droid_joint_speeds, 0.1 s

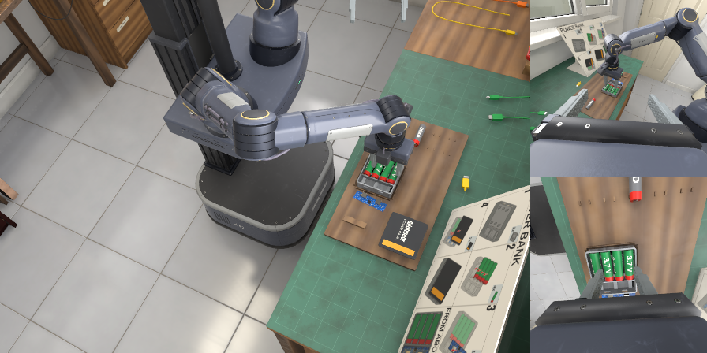R joints 18 53 47 83 122 -75 -47, 540 -146 55, 0 0 -100, 100 0 0, 55. L joints -10 -3 -12 116 52 57 80, 408 101 301, 33 -85 -42, -92 -38 4, 110. Torso joints 428. Base. Camera 749 -836 1270, -34 38 -86, 87 46 -15

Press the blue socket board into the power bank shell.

[0.41, -0.16, 0.18, 0.09, -0.02, -0.07, -0.09, 0.40, 0.00, -0.01, 0.00, 0.00, -0.01, 0.00, 0.01, 0.00, -0.003, 0.000, 0.000, 0.00]
